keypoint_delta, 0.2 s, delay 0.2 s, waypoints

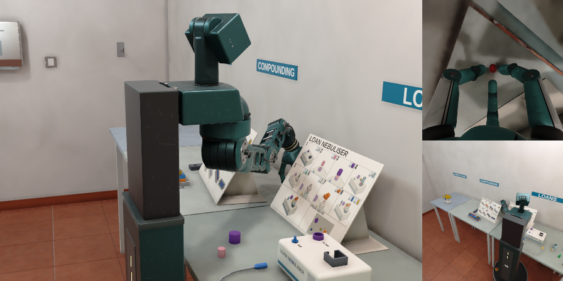R 316 618 1821, 0 100 1, -94 0 -35, 27, tips 0 -22 152, 19 11 152, -19 11 152. Base. Camera 655, 0 23 97, 100 0 0

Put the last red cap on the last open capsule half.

R500518499504500500495500499t500500500i500500500m500500500 B500500500
